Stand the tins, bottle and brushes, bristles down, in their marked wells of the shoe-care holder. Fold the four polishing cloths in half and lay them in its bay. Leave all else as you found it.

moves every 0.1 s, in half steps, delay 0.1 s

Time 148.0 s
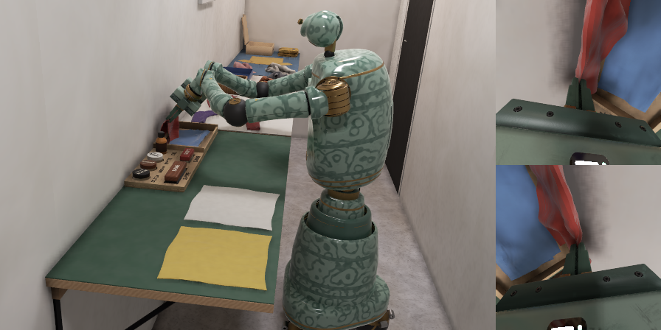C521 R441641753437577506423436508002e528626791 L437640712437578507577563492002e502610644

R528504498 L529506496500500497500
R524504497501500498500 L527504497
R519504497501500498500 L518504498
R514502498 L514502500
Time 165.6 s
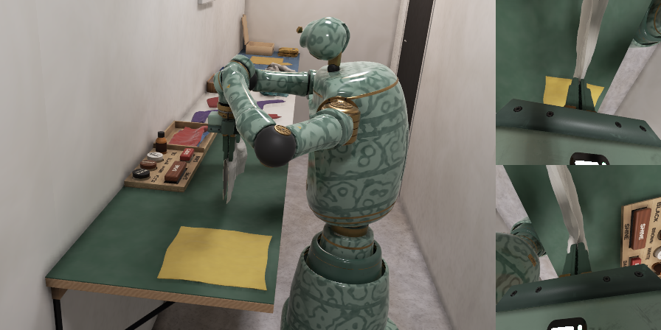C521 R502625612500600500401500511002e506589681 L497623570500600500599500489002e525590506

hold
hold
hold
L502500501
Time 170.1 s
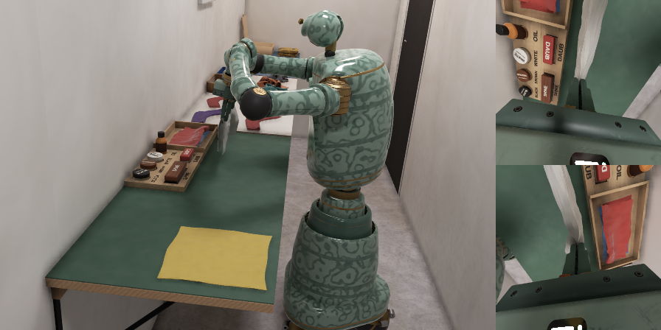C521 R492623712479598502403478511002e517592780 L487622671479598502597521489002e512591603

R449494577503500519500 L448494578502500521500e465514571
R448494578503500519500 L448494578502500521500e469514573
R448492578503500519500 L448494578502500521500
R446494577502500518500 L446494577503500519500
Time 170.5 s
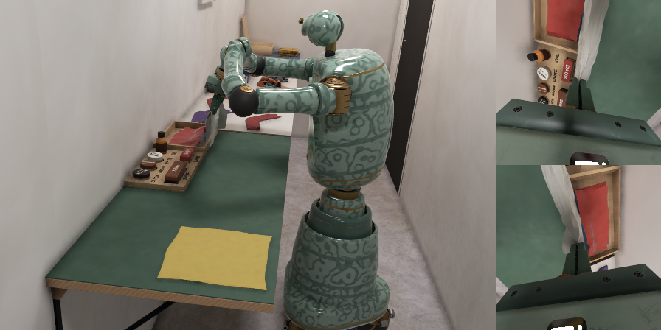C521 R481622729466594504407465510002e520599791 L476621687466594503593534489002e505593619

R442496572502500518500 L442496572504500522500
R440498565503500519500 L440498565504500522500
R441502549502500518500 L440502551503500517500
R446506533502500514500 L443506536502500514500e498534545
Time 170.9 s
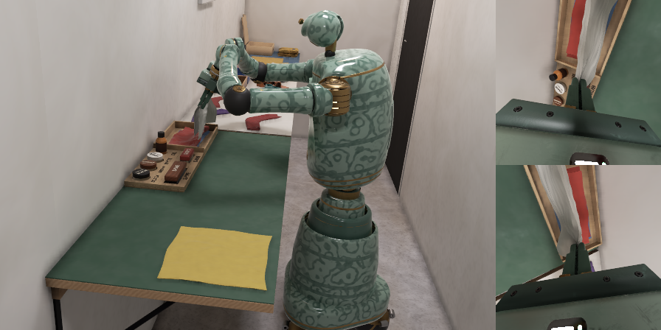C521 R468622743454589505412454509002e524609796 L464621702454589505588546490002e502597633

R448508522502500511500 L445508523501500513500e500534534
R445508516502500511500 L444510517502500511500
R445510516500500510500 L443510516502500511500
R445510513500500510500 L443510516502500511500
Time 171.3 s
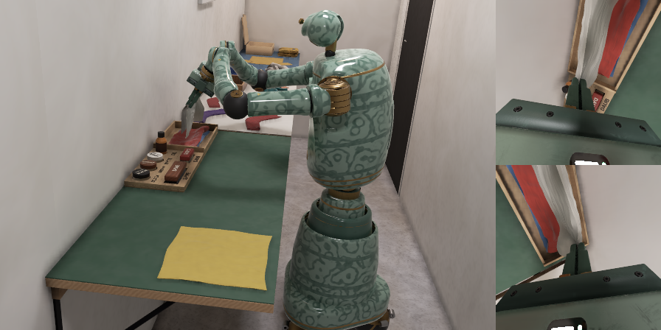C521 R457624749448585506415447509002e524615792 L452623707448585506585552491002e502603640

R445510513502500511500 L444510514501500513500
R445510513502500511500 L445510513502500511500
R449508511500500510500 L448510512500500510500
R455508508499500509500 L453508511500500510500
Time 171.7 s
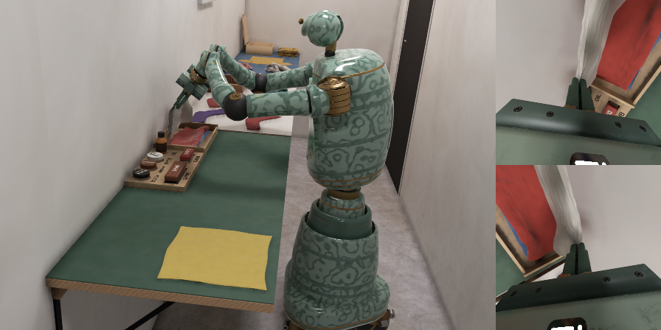C521 R445627752443582507419442508002e523617789 L441625710443582506581558492002e502605646

R465504505499500509500 L463504508
R476502503 L475502504501502506500
R487500501 L486500502
L496500499500500503500
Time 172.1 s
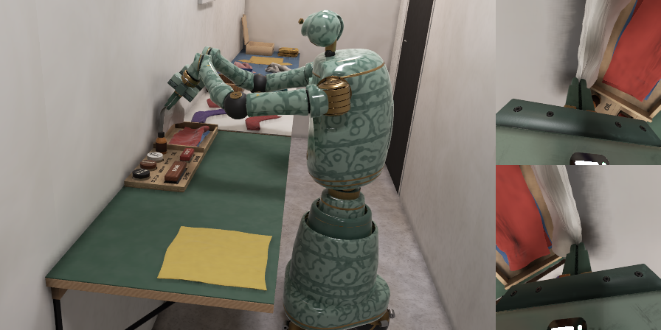C521 R438628754439579507421439508002e523617788 L433627712439579507579561491002e502605649

R501498498500500503500
R501498498
hold
hold
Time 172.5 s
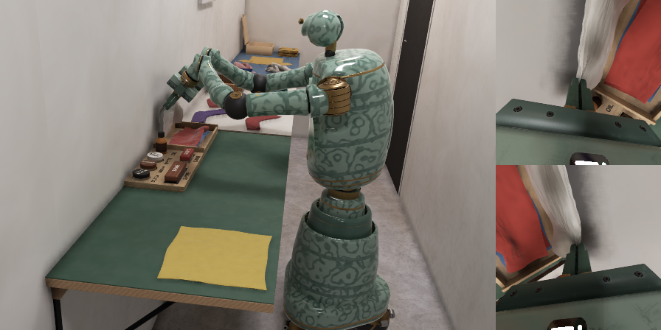C521 R438628754438579507422438508002e523617788 L433627712439579507578562491002e502605648

hold
hold
R502498497
hold
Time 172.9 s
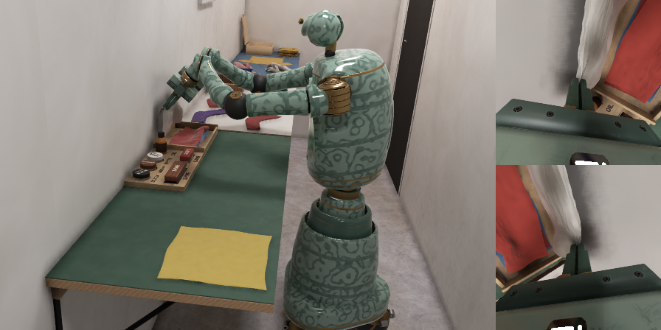C521 R438628754438579507422438508002e523617788 L433627712439579507578562491002e502605648

hold
hold
hold
hold
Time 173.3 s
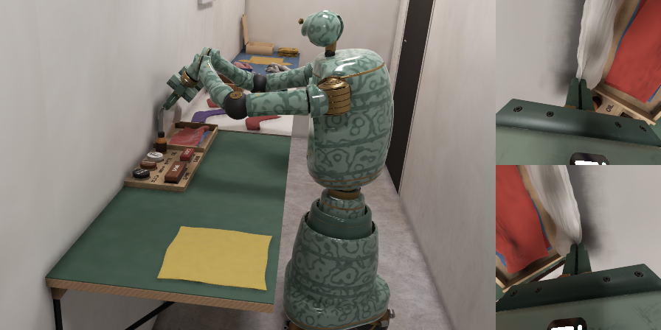C521 R438628753438579507422438508002e523617788 L433627712439579507578562491002e502605648

hold
hold
hold
hold
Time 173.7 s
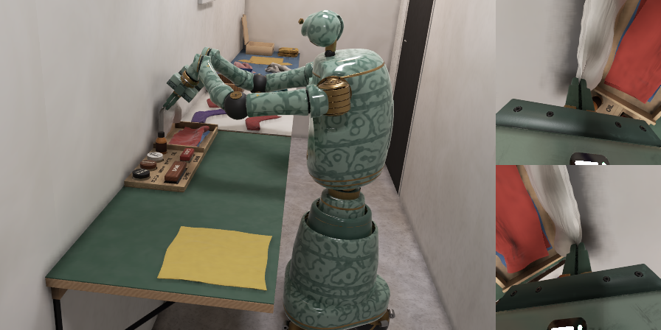C521 R438628753438579507422438508002e523617788 L433627712439579507578562491002e502605648

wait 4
R504504501 L504504501
R506510502 L506510502
R507518500 L507518500
R510522500498500499500 L510522500
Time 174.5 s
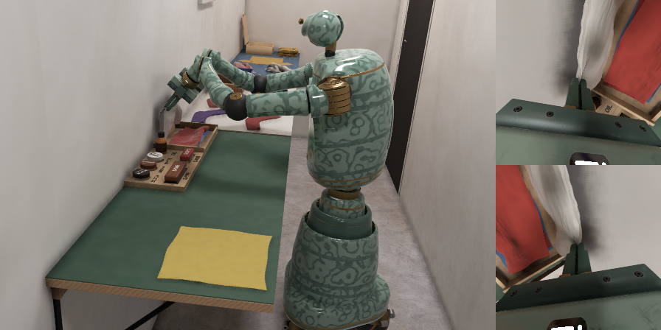C521 R438631754438578507422438508002e524618789 L434629712439579507578562491002e503606648

R514526500 L516526499
R519526501 L520528499
R524524500 L526524498
R528520498 L528520498
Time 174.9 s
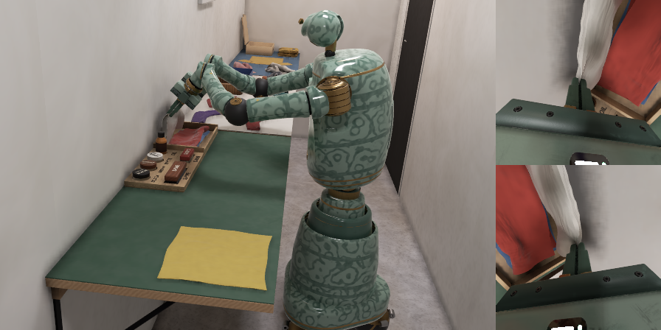C521 R442636754439579506422439509002e527623791 L438635712439579507578562492002e503610646

R531518495 L531518497
R532518496 L532516496
R531518497 L532518496
R529518496 L531520497500500497500
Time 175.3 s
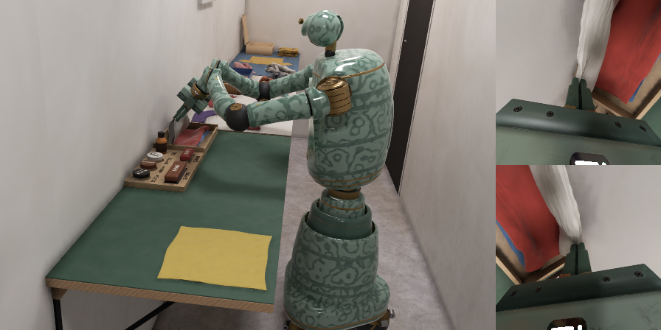C521 R449640753439579506422438509002e530627794 L444639711438578507578562492002e504614642

R529520496500500497500 L531522497
R528522498 L529522496500500497500
R528522498500500497500 L528522495500500497500
R529522496500500497500e515522503 L528524498500500497500
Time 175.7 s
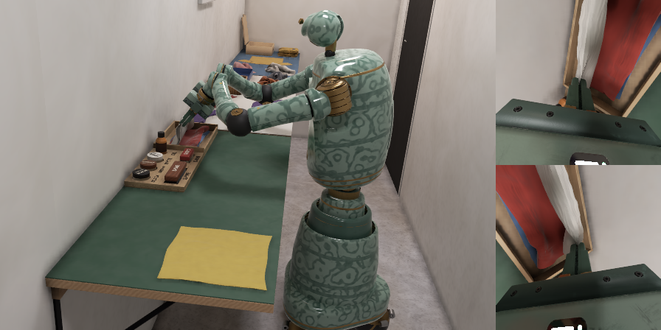C521 R455645752440580506421440509002e533630796 L450644711440580507579560491002e505618640

R527522497500500497500 L528522498500500497500
R527522497501500496500 L528522498501498496500
R527520497 L527522497
R528520495500500497500 L528524495500500497500
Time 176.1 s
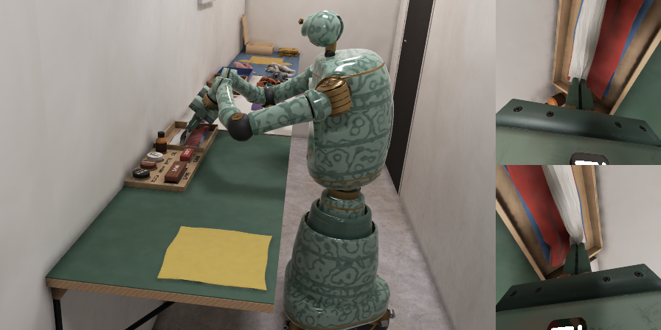C521 R460650752442581506419442509002e536634797 L456649710442581506581559492002e507621638

R528520498500500497500 L529524496
R528518498500500497500 L528524498500500497500
R526514498500500497500 L526520498500500497500
R522514496500500497500 L524518497500500497500
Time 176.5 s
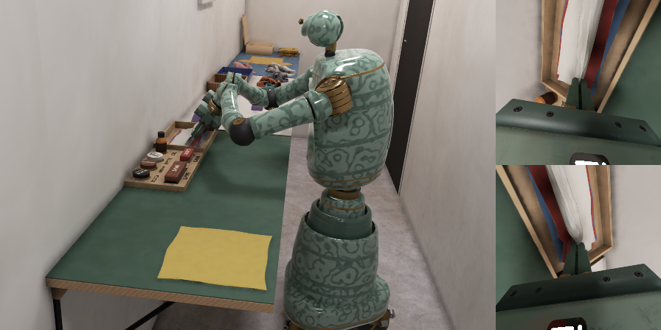C521 R466654751444582506418443509002e539636799 L461654710443582506582557492002e508624637

R517510497 L518514498500500497500
R513506499 L511508498
R507504500 L507504497
hold
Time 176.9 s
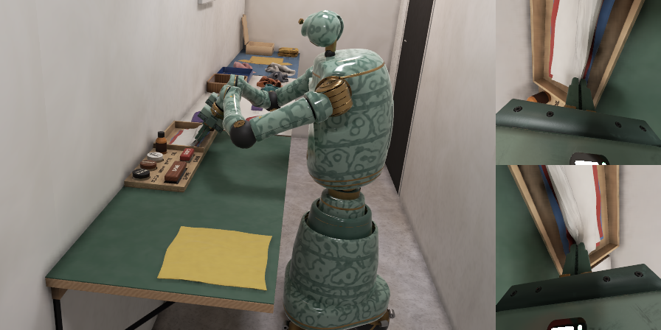C521 R469656751444583506418444509002e540638800 L464656709444583506582556491002e509626636

hold
hold
R500498500500500500516 L502500501500500500515
hold
R503498500
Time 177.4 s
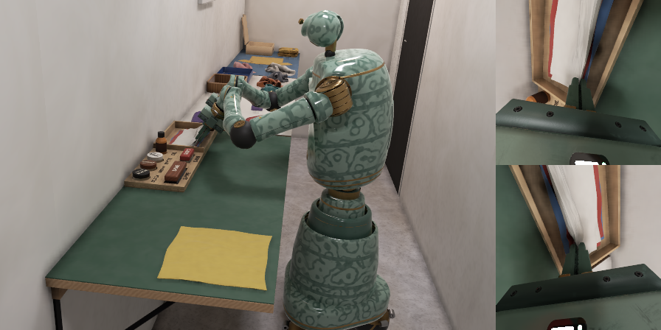C521 R468656751444583506418444509018e540638800 L464656709444583506582556491016e509626636

R503498500 L500498500
hold
hold
hold
R503494500 L504492498
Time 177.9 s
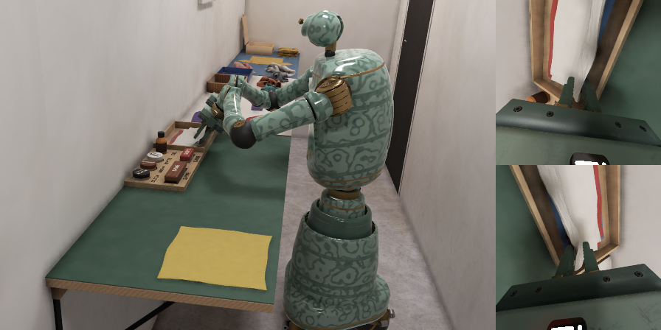C521 R469656751444583506418444509018e540638800 L464656709444583506582556491017e509626636

R507488500 L507484497
R510482500501500498500 L509476497498500499500
R513478499 L515470496500500497503
R518470495501500496500 L520462492499500494500
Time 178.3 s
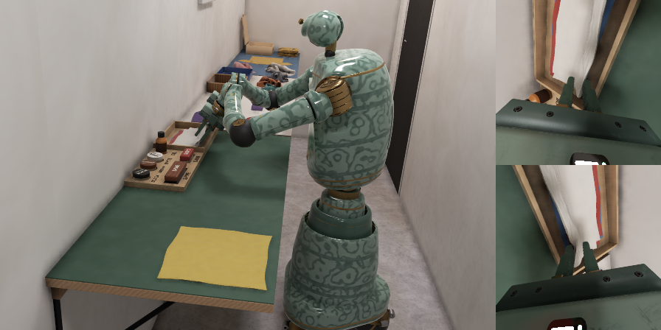C521 R470652751445583506417445509018e539636800 L466652709445583506583555491020e508623636

R524464490499500492512 L525458486499500492510
R535456474497500483500 L534450472498500486500
R547454457498500479512 L546452459498500479505
R556470434497498476500e450418492 L552468436497498473500
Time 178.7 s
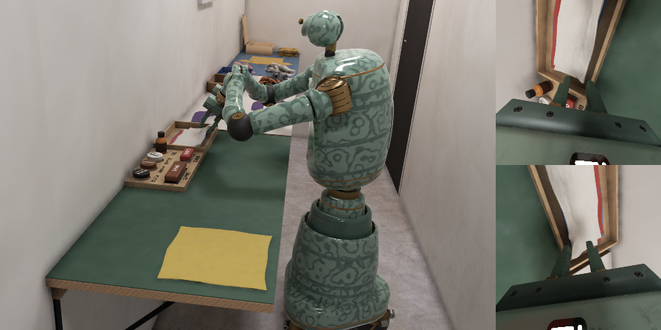C521 R477644745454588505412453510035e533628799 L473642703453588505588547490035e505616631

R559494419498498474503 L556492420497498473503
R559512412498500474500 L556512410497500476500
R557522408499500477503 L552524407498500479503
R558528406498500479500 L554528406498500479500
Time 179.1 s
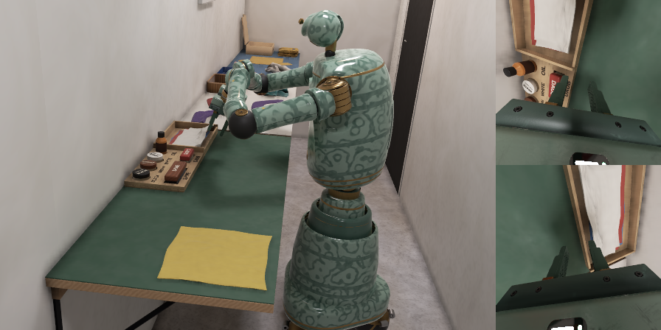C521 R489645728469595504405469510041e524616791 L484643686468595504594532490041e509612614

R558528406497500481503e474498428 L554528406498498479503e546508413
R557528404497500481500e479506422 L555528404498498479500e553510413
R556528405498500479503e484506421 L552528405497500481503e558506416
R555526407497500481500e489506422 L551528406497500481500e566502419
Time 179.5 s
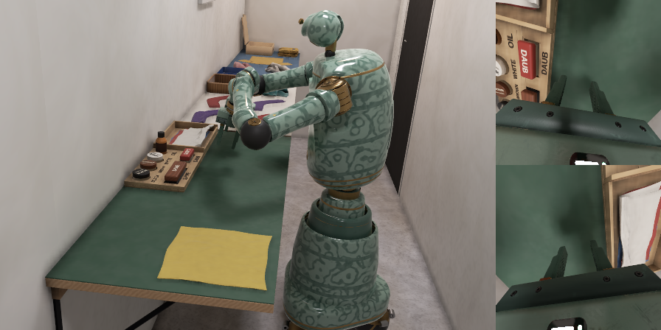C521 R501651708483599503402483510047e519616775 L495649666481598502598519490047e520613596

R556526410497498481500e494512421 L552528407498500479500
R551524416498498482500e501516425 L549526415497500481500
R545520424497500483503 L543522425497500483503
R537516440496500488500 L532516440498500486500
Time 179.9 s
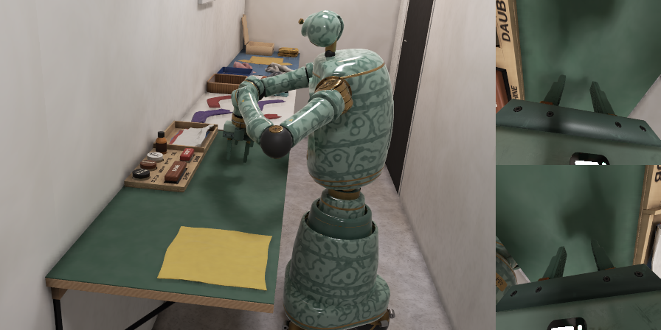C521 R512657690497600501401497510050e519618759 L505655648495600501599505490050e535612581

R526512459499500492500 L525512457499500492500
R513506478498500496500 L513506478
hold
hold
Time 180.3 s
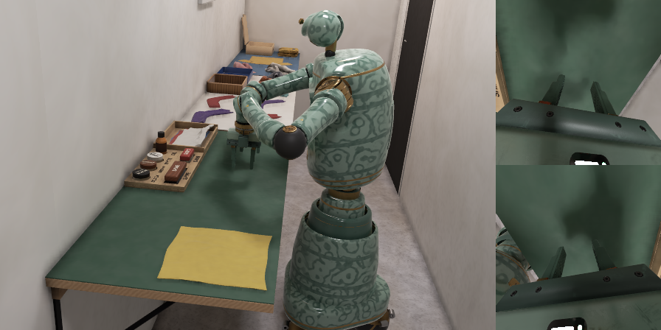C521 R515658684501600500401500510050e520619754 L508657642498600500599502490050e540611577

hold
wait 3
R500500503
hold
hold
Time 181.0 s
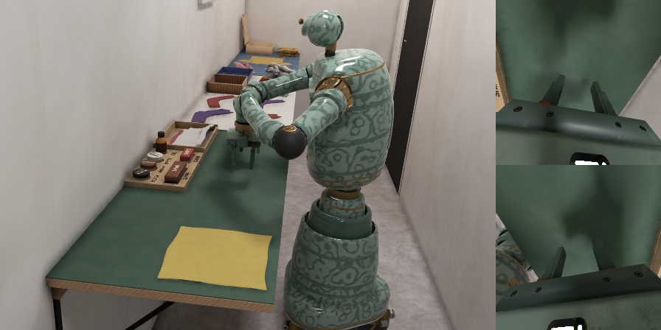C521 R515658684500600500401500510050e520619754 L508657642498600500599502490050e540611577

hold
B500501500
B500505500
B500510500
L501500498501500498500 B500515500
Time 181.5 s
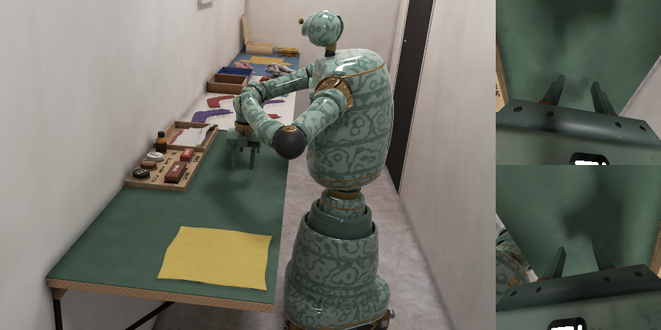C521 R515658683500600500401500510050e520619752 L508657641498600500599502490050e540611575

B500520500
B500526500
B500531500
B500535501
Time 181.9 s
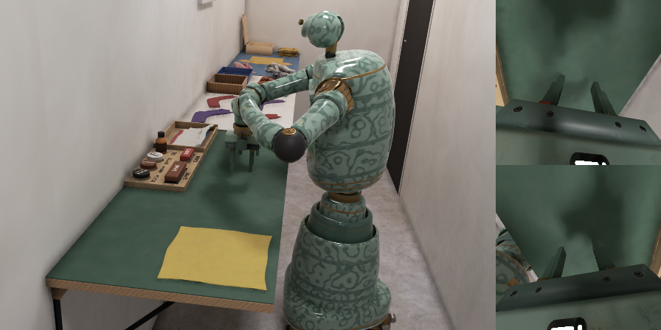C521 R514658674500600500401500510050e518619742 L507657632499600500599501490050e539611565

B500539501
B500542500
B500546500
B500550500
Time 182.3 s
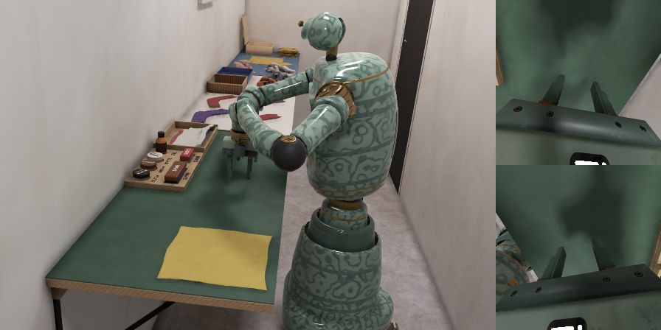C521 R512658657500600500401500510050e516619724 L505657614499600500599501490050e537611547

B500553501
B500555501
B500557500
B500559500
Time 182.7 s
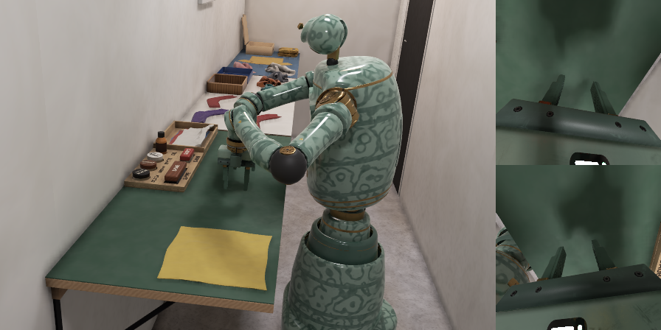C521 R510658634500600500400500510050e514619701 L503657591499600500599501490050e535611524

B500560501
B500560501
B501561500
B501560500
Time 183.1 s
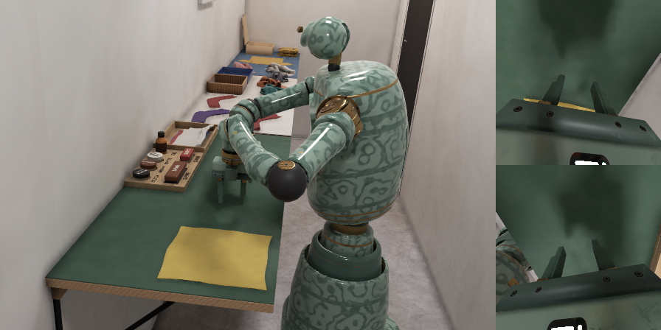C521 R507658608500600500400500510050e511619675 L500657566499600500600501490050e532611498

B500560501
B500559501
B500557500
B500554500
